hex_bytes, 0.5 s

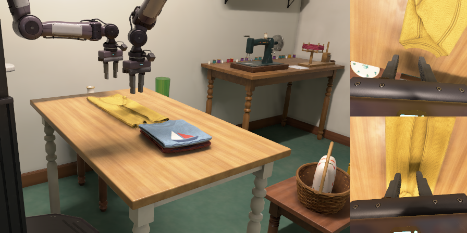R -139 327 1296, 0 100 -1, -67 0 -74, 30. L -290 329 1553, 0 100 0, -67 0 -74, 40. Base. Camera 1211, 2 32 95, 100 -5 0

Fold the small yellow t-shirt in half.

7FB8027FE800800800B907FB802800800800800A29800800ABE
